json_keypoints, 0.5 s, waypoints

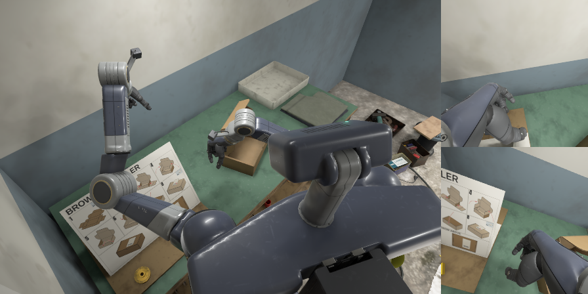R 454 97 1053, -29 20 -94, 92 33 -22, 17, tips 15 25 125, 15 69 126, 6 44 74, -10 40 66, -21 39 59. L 620 313 1254, 13 -46 -88, -75 -62 21, 37, tips 15 -11 125, 15 -83 125, 7 -43 74, -9 -40 66, -21 -39 60. Base. Camera -165 254 1840, 65 -19 -74, -29 -96 -1
{"right": {"points": [489.0, 73.4, 1165.3, 437.3, 91.4, 1057.0, 471.0, 103.4, 1049.1], "thumb": [14.6, 24.6, 124.5], "index": [14.9, 68.7, 125.7], "middle": [6.5, 43.9, 74.4], "ring": [-9.7, 40.0, 66.2], "little": [-21.4, 38.8, 59.5]}, "left": {"points": [604.4, 367.2, 1360.2, 597.8, 294.8, 1260.5, 641.2, 330.5, 1248.3], "thumb": [14.6, -10.6, 124.7], "index": [14.9, -82.8, 125.3], "middle": [6.6, -43.3, 73.7], "ring": [-9.5, -40.3, 66.3], "little": [-21.5, -39.3, 59.5]}, "base": [0.0, 0.0, 0.000]}

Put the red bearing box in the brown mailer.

{"right": {"points": [622.6, 162.1, 1176.8, 545.5, 199.7, 1090.9, 576.8, 212.7, 1076.4], "thumb": [14.5, 24.5, 124.8], "index": [14.8, 69.1, 125.7], "middle": [6.4, 43.6, 74.0], "ring": [-9.7, 40.2, 65.8], "little": [-21.7, 38.7, 59.6]}, "left": {"points": [555.9, 510.1, 1335.0, 527.4, 481.7, 1218.3, 583.9, 493.0, 1216.0], "thumb": [14.6, -10.3, 124.7], "index": [14.9, -82.7, 125.3], "middle": [6.6, -43.3, 73.8], "ring": [-9.5, -40.3, 66.4], "little": [-21.3, -39.3, 59.6]}, "base": [0.0, 0.1, 0.000]}
